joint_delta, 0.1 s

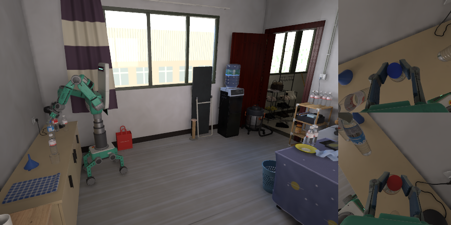R joints 111 32 74 123 63 57 71, 498 -48 946, 55 36 -76, 55 -84 0, 27. L joints 153 -3 6 123 139 -14 30, 544 193 944, 62 -23 -75, -35 -94 0, 27. Torso joints 222. Base. Camera 423 2490 1621, -50 -81 -29, -85 53 -1

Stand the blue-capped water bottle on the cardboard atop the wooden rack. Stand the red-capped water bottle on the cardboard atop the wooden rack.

R514581483538511482453490 L545468504570531465499491 B500500500
